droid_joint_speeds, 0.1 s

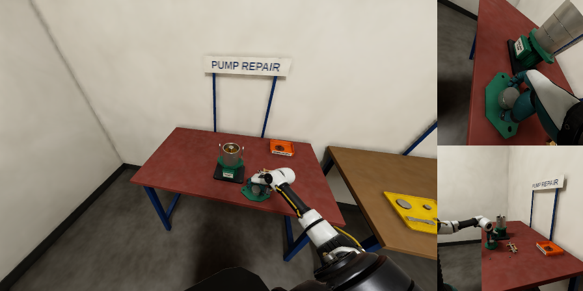R joints 2 39 90 55 -59 -28, 443 -413 26, -1 0 -100, 91 41 -1, 63, tips 15 8 124, 23 85 125, 6 86 125, -10 40 66, -22 39 60. Torso joints 438. Base. Camera 71 -38 733, 73 -30 -62, -38 -92 0

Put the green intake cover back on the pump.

[0.00, 0.00, 0.00, 0.00, 0.00, 0.00, 0.36, -0.001, 0.031, 0.000, 0.000, -0.026, 0.000, 0.000, -0.026, 0.000, 0.000, 0.000, 0.000, 0.000, 0.000, 0.000, 0.000, 0.000, 0.000, 0.00]
